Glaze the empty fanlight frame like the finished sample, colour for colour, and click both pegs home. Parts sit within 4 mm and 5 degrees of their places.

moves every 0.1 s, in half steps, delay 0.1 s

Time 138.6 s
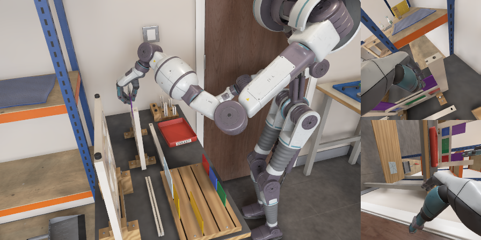C532 R542699605456568558421502438119t521486652i530630654m506630654e694645621 L437641532500599514597496525000t523450653i531431651m505431655e543629459

hold
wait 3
Lt501511500i500493500m500492499
Lt503509499i499493500m501492499
Lt505508498i498492499m501492499
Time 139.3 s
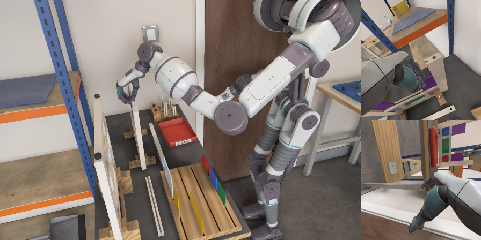C532 R542699605456568558421502438119t521486652i530630654m506630654e694644621 L437641532500599514597496525003t523452653i531429651m505428654e543629459

Lt501513500i499493499m500491500
Lt497511501i500490502m500492501
Li501494503
Lt496503501i500498502m500498501
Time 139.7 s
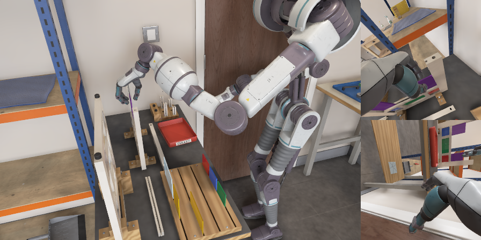C532 R542699605456568558421502438119t521486652i530630654m506630654e694645621 L437641532500599514597496525028t524466653i530418652m505417654e543629459

Li500500502
hold
Li500499501
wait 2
L500482500
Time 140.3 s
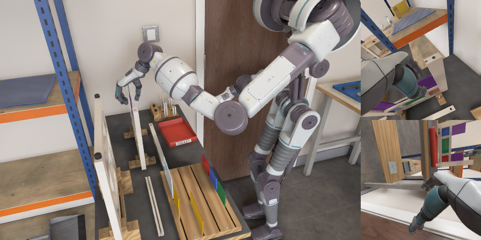C532 R542699605456568558421502438119t521486652i530630654m506630654e694644621 L437641532500599514597496525031t521468653i530417654m505416654e543629459

L502464502
L512450506
L530454513498500500500e490486496
L556474523496500500500e502500496
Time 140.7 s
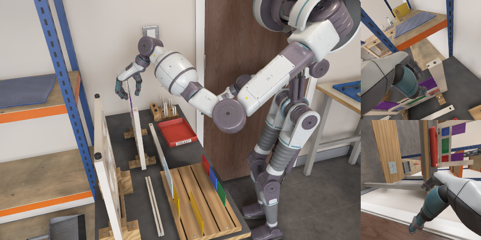C532 R542699605456568558421502438119t521486652i530630654m506630654e694645621 L440632534500599514597497525031t521468653i530417654m505416655e541626458

L577502538496500498500e514518504
L579528558494500498500
L569542573492500500500
L558552583492500500500e499514534
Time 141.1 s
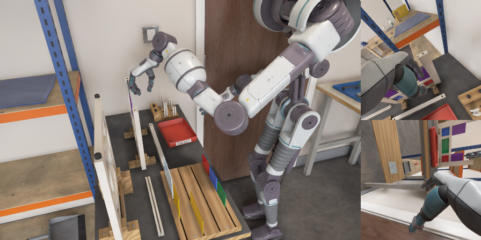C532 R542699605456568558421502438119t521486652i530630654m506630654e694644621 L456636545500599510597498525031t521468653i530417654m505416654e544631462

L552558585492500498500e489500528
L548556585494500498500e491506542
L550556583494500498500e503520556
L552556583492500500500e507524562
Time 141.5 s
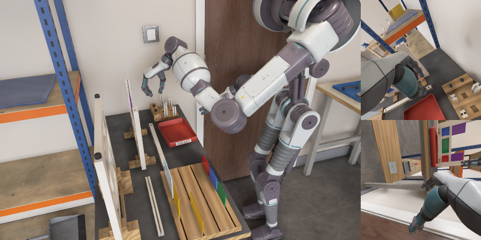C532 R542699605456568558421502438119t521486652i530630654m506630654e694645621 L467649563501600505597498525031t521468653i530417654m505416654e543634471

L546554581492500502500e509522560
L535562563e513522548
L521562540498500498500e515520530
L508554518e514516512
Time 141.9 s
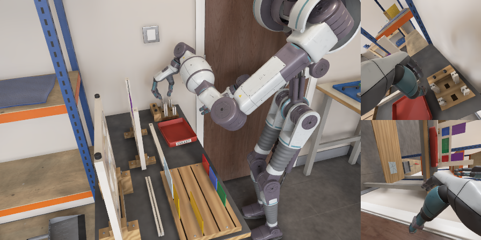C532 R542699605456568558421502438119t521486652i530630654m506630654e694645621 L474662576501600500597499526031t521468653i530417654m505416654e545638481

L504542504500500500500
L500526498
L500510500
hold
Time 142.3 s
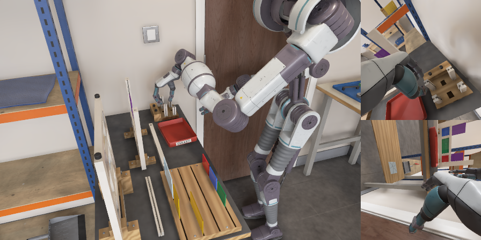C532 R542699605456568558421502438119t521486652i530630654m506630654e694645621 L475668577501600500597499526031t521468653i530417654m505416654e547640482

L500502500
hold
hold
hold
L498508500
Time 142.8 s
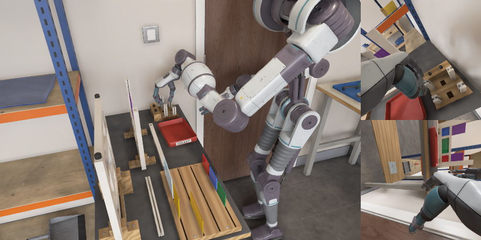C532 R542699605456568558421502438119t521486652i530630654m506630654e694644621 L475668577501600500597499526031t521468653i530417654m505416654e547640482

L498516500
L498524500
L500526500
L500526500
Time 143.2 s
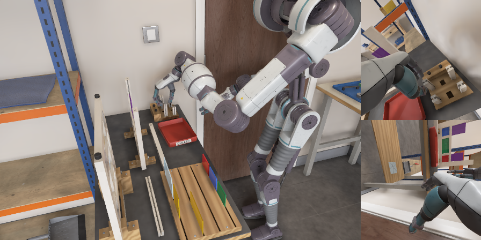C532 R542699605456568558421502438119t521486652i530630654m506630654e694644621 L474672577501600500597499526031t521468653i530417654m505416654e549641482

L500520500
L500510500
hold
L500500500
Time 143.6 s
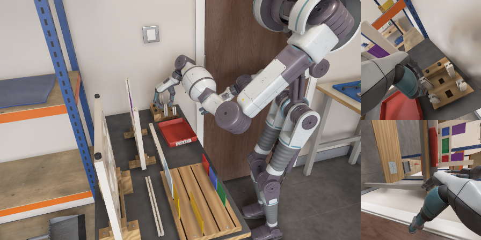C532 R542699605456568558421502438119t521486652i530630654m506630654e694645621 L474675577501600500597499526031t521468653i530417654m505416654e550642482

hold
Lt509492500i500509500
hold
Li500510500
Li500512498
Lt501497501i500512498
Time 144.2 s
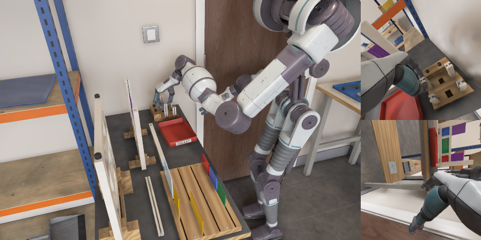C532 R542699605456568558421502438119t521486652i530630654m506630654e694645621 L474675577501600500597499526021t529461654i530425655m505416654e550642482

Lt501495500i500514496
Lt501491499i499516495
Lt501486497i499515494
Lt502482495
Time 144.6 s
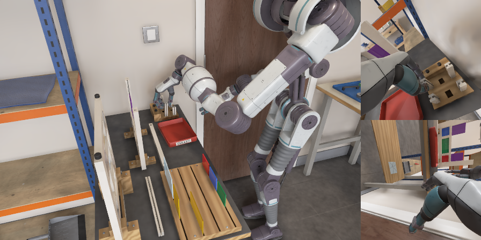C532 R542699605456568558421502438119t521486652i530630654m506630654e694644621 L474675577501600500597499526021t529465655i531431654m505416654e550642482

Lt503481495
hold
hold
L500486500
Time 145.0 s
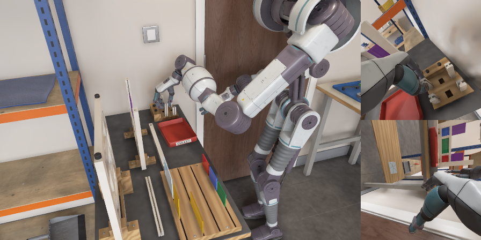C532 R542699605456568558421502438119t521486652i530630654m506630654e694644621 L474675577501600500597499526020t530464655i531430654m505416654e550642482

L498470496
L494450484e482482486
L491440468e481476474
L481436446502502498500e485476456
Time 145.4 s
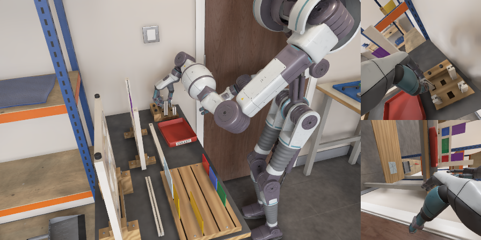C532 R542699605456568558421502438119t521486652i530630654m506630654e694644621 L474667575500600500597500526020t530464655i531430654m505416654e547639479

L473438427e489476442
L472446415502502498500e495478434
L472448411502502498500e497476432
L470454409502502498500e501476430
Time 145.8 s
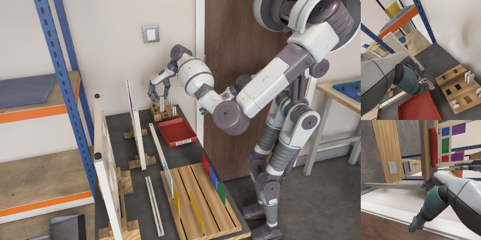C532 R542699605456568558421502438119t521486652i530630654m506630654e694644621 L468655559501600502597499524020t530464655i531430654m505416654e546634465

L470460407502502498500e505478430
L468464407502502498500e507476430
L468462407502504500500
L468462405
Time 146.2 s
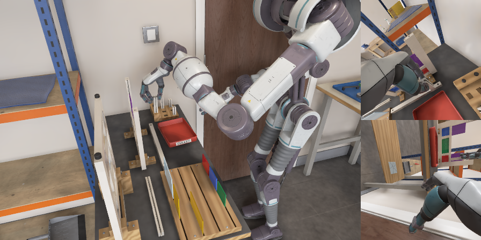C532 R542699605456568558421502438119t521486652i530630654m506630654e694644621 L462646539502600504597497522020t530464655i531430654m505416654e547629450

L468464405502502498500
L468468405
L466472405502502500500e515470440
L464478403e517470440
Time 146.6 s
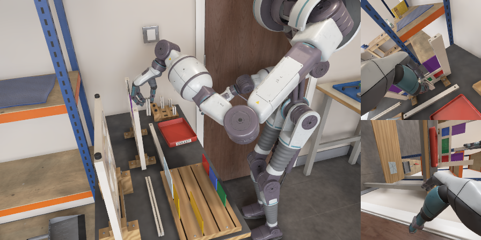C532 R542699605456568558421502438119t521486652i530630654m506630654e694644621 L455638519503600505598496520020t530464655i531430654m505416654e550623437

L464482405e517474448
L468500415502500500500
L471512431
L479522456500500500500
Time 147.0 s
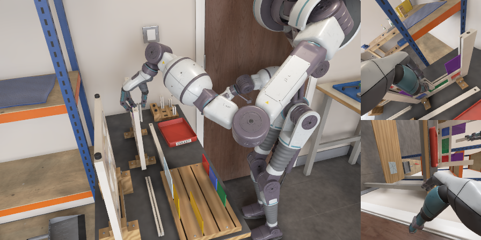C532 R542699605456568558421502438119t521486652i530630654m506630654e694644621 L448636499503600506598496520020t530464655i531430654m505416654e555620428

L488526478
L494520492
L498510496
hold
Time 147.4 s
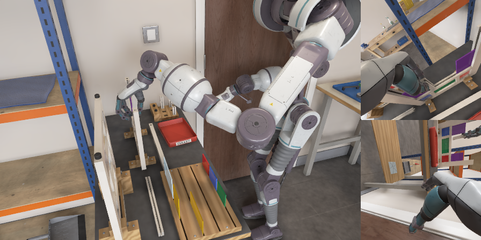C532 R542699605456568558421502438119t521486652i530630654m506630654e694645621 L446640495503600506598496520020t530464655i531430654m505416654e556621427

hold
hold
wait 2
L500506494500498496500
L500510488498496494500
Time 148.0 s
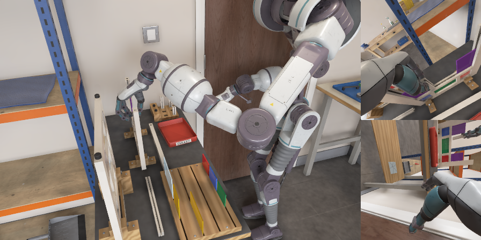C532 R542699605456568558421502438119t521486652i530630654m506630654e694645621 L446641495503600506598496520020t530464655i531430654m505416654e556621427

L500508488498496496500
L502504490
L502504492
L502502494
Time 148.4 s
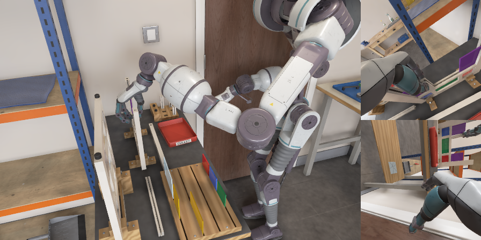C532 R542699605456568558421502438119t521486652i530630654m506630654e694645621 L446642492505600505597494522020t530464655i531430654m505416654e557621427

L502500494
L500500494498500500500
L500500496496500500500
L502500496496500498500
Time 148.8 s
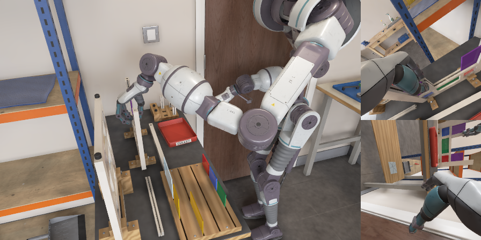C532 R542699605456568558421502438119t521486652i530630654m506630654e694645621 L447643491505600504597494522020t530464655i531430654m505416654e557620426

L502502498496502498500
L500502498498504500500
hold
hold
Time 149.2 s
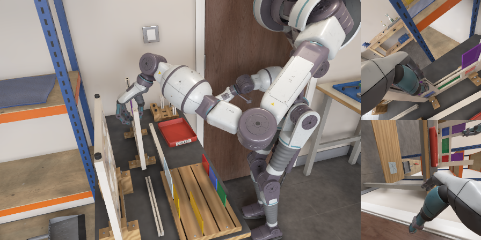C532 R542699605456568558421502438119t521486652i530630654m506630654e694645621 L447643490506600502598494521020t530464655i531430654m505416654e557620426

hold
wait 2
Lt504515499i500491500
Lt507516498i499491500
Lt508517498
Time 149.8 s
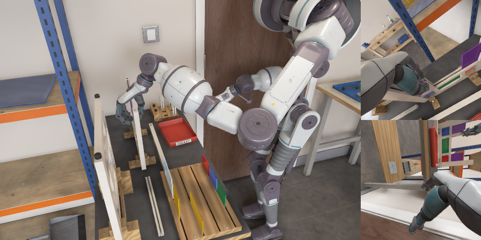C532 R542699605456568558421502438119t521486652i530630654m506630654e694644621 L447643490506600502598494520026t533468654i531428654m505416654e557620426

L500500500t501507499i499491499
Lt495496500i500493500
Lt493491501i500495500
Lt495491501
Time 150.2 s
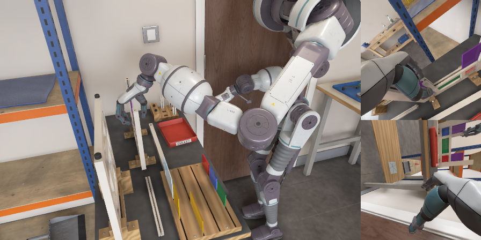C532 R542699605456568558421502438119t521486652i530630654m506630654e694645621 L447643490506600502598494520040t534477653i530416654m505416654e557620426

hold
Lt499497500i500501501
hold
hold
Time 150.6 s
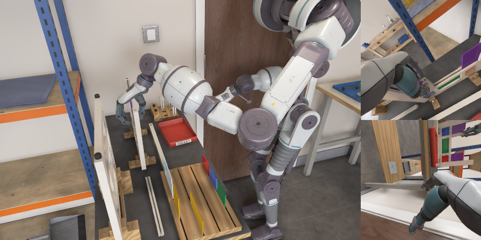C532 R542699605456568558421502438119t521486652i530630654m506630654e694645621 L447643490506600502598494520033t530470654i530416655m505416654e557620426

hold
L500484500
L500466502
L502448512
